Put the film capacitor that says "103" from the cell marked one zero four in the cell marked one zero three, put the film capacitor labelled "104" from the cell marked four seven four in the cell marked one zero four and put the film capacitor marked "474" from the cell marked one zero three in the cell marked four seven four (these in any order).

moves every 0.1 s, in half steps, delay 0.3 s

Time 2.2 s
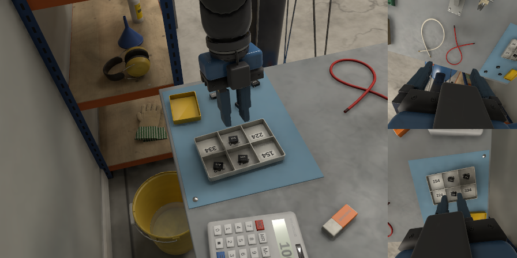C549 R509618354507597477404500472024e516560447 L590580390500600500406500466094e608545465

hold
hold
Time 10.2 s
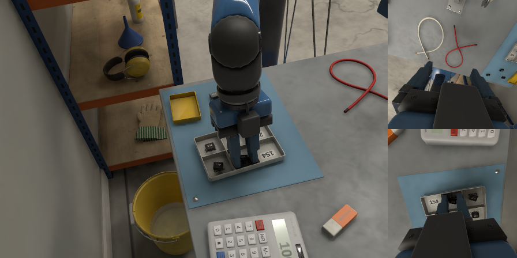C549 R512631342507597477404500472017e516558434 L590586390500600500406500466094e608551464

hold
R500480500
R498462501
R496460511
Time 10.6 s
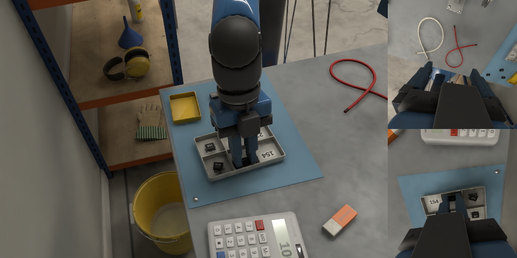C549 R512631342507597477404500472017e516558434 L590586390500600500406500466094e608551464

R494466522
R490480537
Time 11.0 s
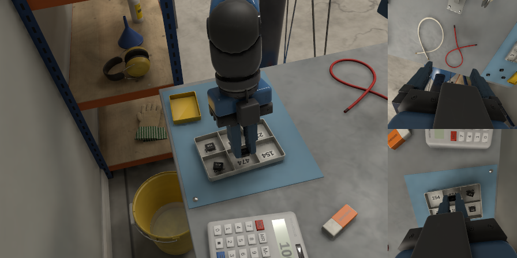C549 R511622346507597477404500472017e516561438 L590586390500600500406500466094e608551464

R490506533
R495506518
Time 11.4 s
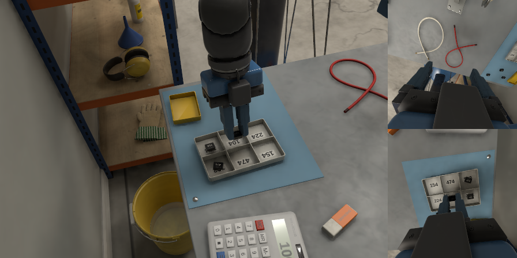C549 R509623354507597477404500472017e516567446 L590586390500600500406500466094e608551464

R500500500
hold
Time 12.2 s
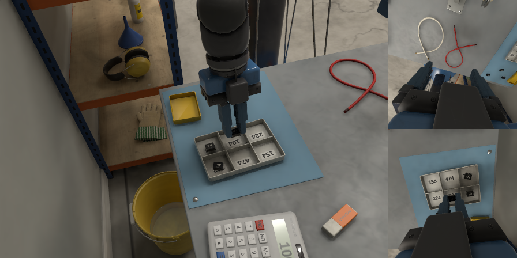C549 R509623354507597477404500472017e516567447 L590586390500600500406500466094e608551464

R500526500
R500522500
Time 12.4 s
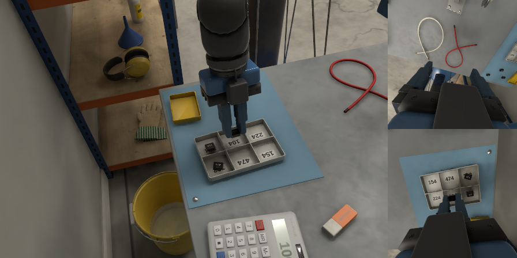C549 R509625354507597477404500472017e516567447 L590586390500600500406500466094e608551464

R500514500498500501510
R501506502498500501505
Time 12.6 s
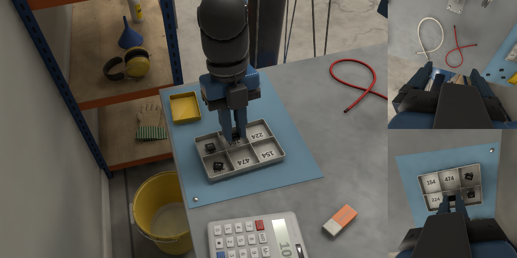C549 R509629354507597477404500472017e516567447 L590586390500600500406500466094e608551464

hold
hold
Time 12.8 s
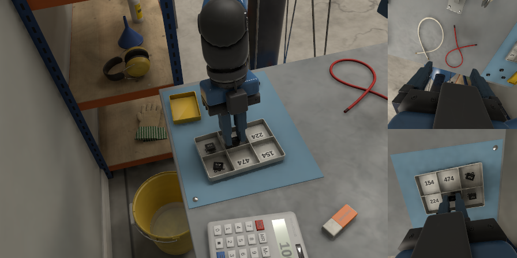C549 R509631354506597477404500472017e516567447 L590586390500600500406500466094e608551464

hold
R500500500
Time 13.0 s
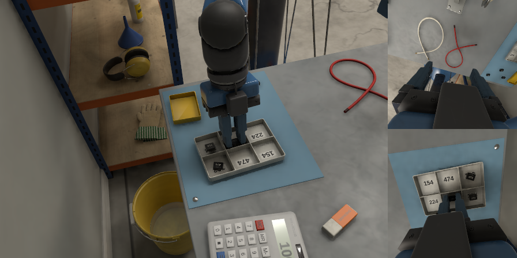C549 R509631354506597477404500472017e516567447 L590586390500600500406500466094e608551464

hold
hold
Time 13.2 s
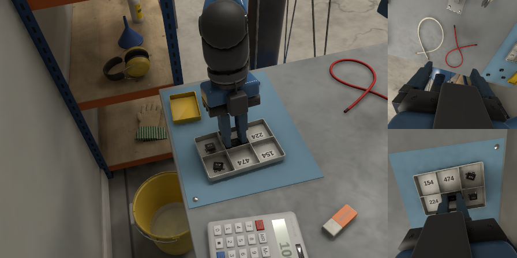C549 R509631354506597477404500472022e516567447 L590586390500600500406500466094e608551464

R500480500
R499462498
R493458488
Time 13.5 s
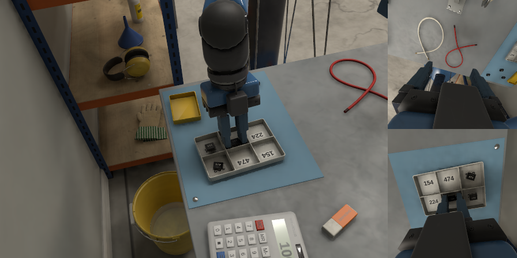C549 R509631354506597477404500472022e516567447 L590586390500600500406500466094e608551464

R486466473502500499503
R475480454
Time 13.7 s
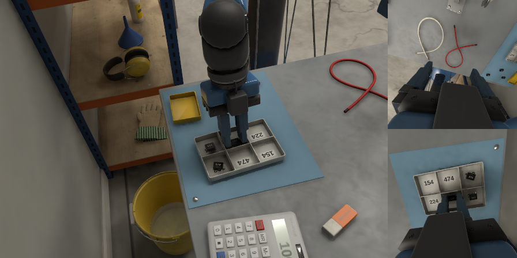C549 R509628354506597476404500472022e516567447 L590586390500600500406500466094e608551464

R464494439500500500500
R466502443
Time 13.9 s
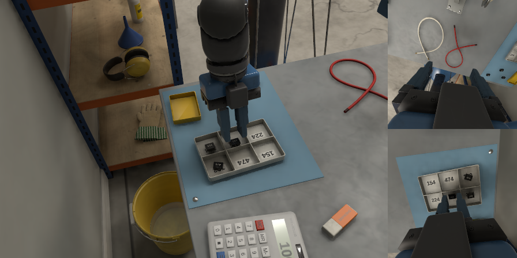C549 R507623352507597477404500472022e515565444 L590586390500600500406500466094e608551464

R477506458
R488504479
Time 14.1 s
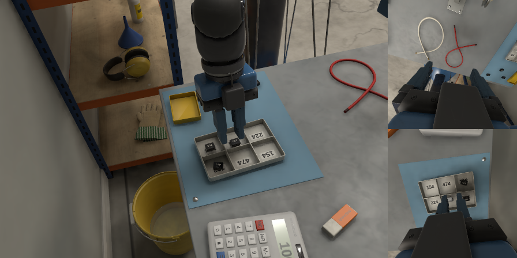C549 R505622347507597477404500472022e513560437 L590586390500600500406500466094e608551464

hold
hold
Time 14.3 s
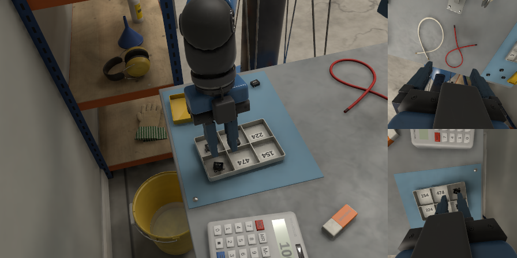C549 R501623340507597477404500472025e511555431 L590586390500600500406500466094e608551464

R501500502
hold
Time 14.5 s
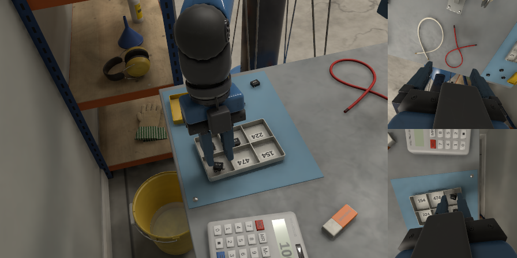C549 R500623339507597477404500472025e511554430 L590586390500600500406500466094e608551464

hold
R500510500
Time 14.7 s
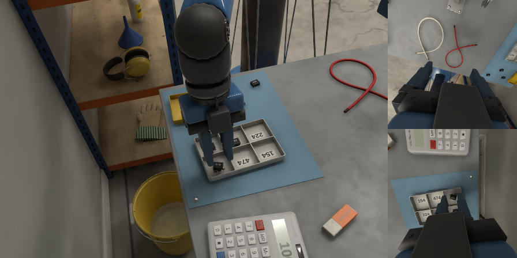C549 R500623339507597477404500472025e511554430 L590586390500600500406500466094e608551464

R500520500
R500524500
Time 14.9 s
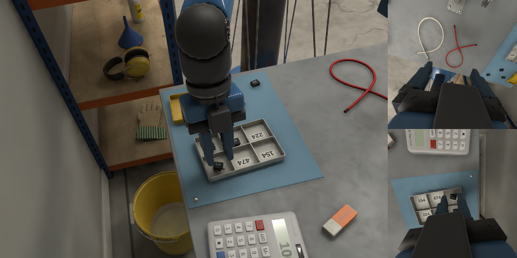C549 R500623339507597477404500472025e511554430 L590586390500600500406500466094e608551464

R500524500
R500522500
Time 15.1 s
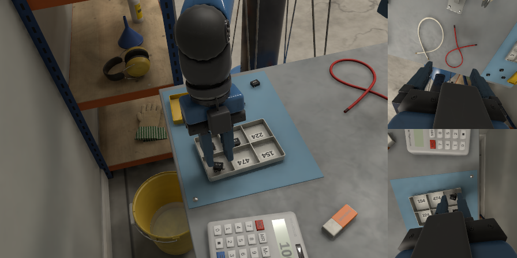C549 R500626339507597477404500472025e511554430 L590586390500600500406500466094e608551464

R500514500
R501506502
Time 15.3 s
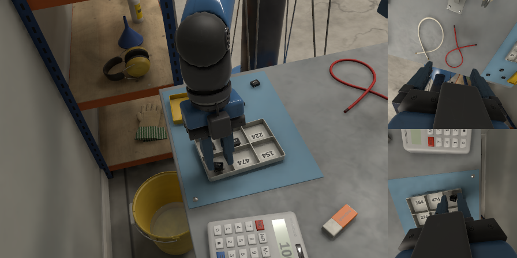C549 R500628339507597477404500472025e511553429 L590586390500600500406500466094e608551464

hold
hold
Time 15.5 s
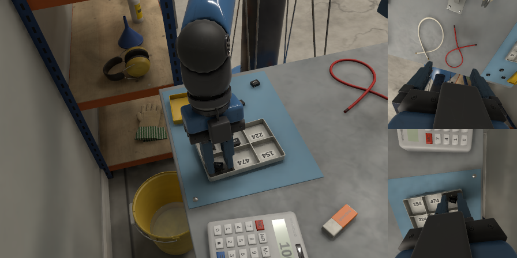C549 R500630339507597477404500472025e510552428 L590586390500600500406500466094e608551464

R500500500500500500488
hold
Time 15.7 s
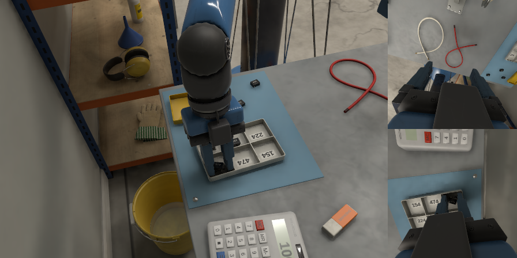C549 R500631339507597477404500472025e511552428 L590586390500600500406500466094e608551464

hold
hold
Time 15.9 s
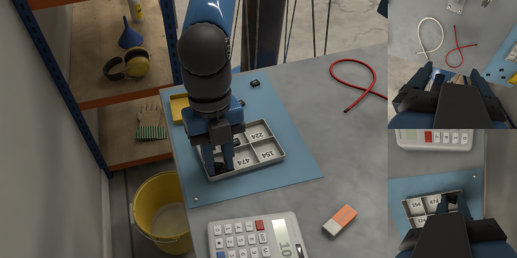C549 R500631339507597477404500472025e511552428 L590586390500600500406500466094e608551464

hold
hold
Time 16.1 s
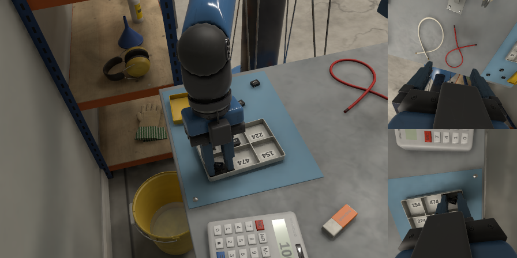C549 R500631339507597477404500472025e511552428 L590586390500600500406500466094e608551464

hold
R500498500500500500492
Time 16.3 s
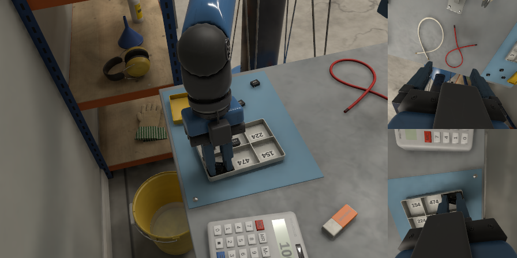C549 R500631339507597477404500472021e511552428 L590586390500600500406500466094e608551464

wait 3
R499480503
R501464502
R511460504
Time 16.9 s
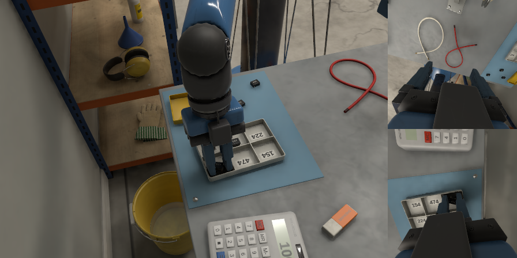C549 R500630339507597477404500472021e510552428 L590586390500600500406500466094e608551464

R522466506
R536480512
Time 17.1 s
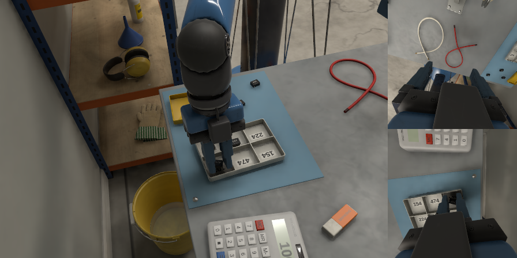C549 R501626339507597477404500472021e511554430 L590586390500600500406500466094e608551464

R548494514
R545504513
